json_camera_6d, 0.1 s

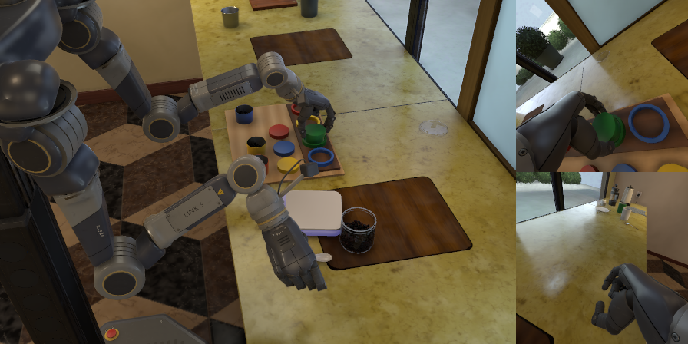R 112 194 999, 44 62 65, 24 61 -75, 12, tips 17 28 106, 18 66 108, 6 43 75, -10 40 66, -21 39 59. L 155 -113 1440, 6 77 64, -91 31 -29, 52, tips 14 -12 124, 24 -78 125, 5 -79 125, -10 -43 56, -22 -41 51. Base. Camera 887, -5 -77 -63
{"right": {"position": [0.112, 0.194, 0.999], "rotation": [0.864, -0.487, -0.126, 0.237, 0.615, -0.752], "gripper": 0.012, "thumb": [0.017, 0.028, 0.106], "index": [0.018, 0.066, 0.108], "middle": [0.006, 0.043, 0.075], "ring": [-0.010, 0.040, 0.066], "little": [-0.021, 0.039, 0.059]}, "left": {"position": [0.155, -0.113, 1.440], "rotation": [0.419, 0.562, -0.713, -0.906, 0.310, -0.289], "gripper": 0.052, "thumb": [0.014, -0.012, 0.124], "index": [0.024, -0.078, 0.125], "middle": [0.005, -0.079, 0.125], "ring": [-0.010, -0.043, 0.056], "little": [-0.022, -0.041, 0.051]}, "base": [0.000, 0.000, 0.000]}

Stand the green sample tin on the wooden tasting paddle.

{"right": {"position": [0.113, 0.194, 0.999], "rotation": [0.864, -0.487, -0.125, 0.237, 0.615, -0.752], "gripper": 0.012, "thumb": [0.017, 0.028, 0.106], "index": [0.018, 0.065, 0.108], "middle": [0.006, 0.043, 0.075], "ring": [-0.010, 0.040, 0.066], "little": [-0.021, 0.039, 0.059]}, "left": {"position": [0.156, -0.109, 1.442], "rotation": [0.418, 0.563, -0.713, -0.907, 0.305, -0.291], "gripper": 0.056, "thumb": [0.014, -0.009, 0.124], "index": [0.024, -0.081, 0.125], "middle": [0.005, -0.082, 0.125], "ring": [-0.010, -0.043, 0.056], "little": [-0.021, -0.041, 0.051]}, "base": [0.000, 0.000, 0.000]}
